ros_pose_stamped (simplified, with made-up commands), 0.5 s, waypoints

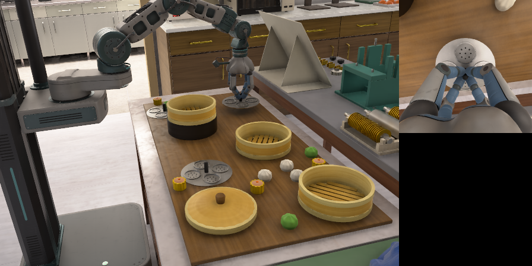R 707 51 788, 1 0 -100, 83 56 0, 7, tips 0 -14 157, 13 0 157, 0 13 157, -13 0 157. Base. Camera 225 -1367 1306, 19 89 -42, 97 -23 -5
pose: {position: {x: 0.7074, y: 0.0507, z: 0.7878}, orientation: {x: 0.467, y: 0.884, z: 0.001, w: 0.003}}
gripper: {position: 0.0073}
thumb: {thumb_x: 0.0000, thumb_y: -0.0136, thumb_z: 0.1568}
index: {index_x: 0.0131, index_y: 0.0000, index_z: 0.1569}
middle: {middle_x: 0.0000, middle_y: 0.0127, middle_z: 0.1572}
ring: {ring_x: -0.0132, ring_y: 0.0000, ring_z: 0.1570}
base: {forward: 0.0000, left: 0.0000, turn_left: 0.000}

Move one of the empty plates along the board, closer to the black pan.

pose: {position: {x: 0.6904, y: -0.0751, z: 0.7837}, orientation: {x: 0.467, y: 0.884, z: 0.000, w: 0.003}}
gripper: {position: 0.0000}
thumb: {thumb_x: 0.0000, thumb_y: -0.0046, thumb_z: 0.1524}
index: {index_x: -0.0008, index_y: 0.0000, index_z: 0.1489}
middle: {middle_x: 0.0000, middle_y: -0.0023, middle_z: 0.1490}
ring: {ring_x: 0.0008, ring_y: 0.0000, ring_z: 0.1496}
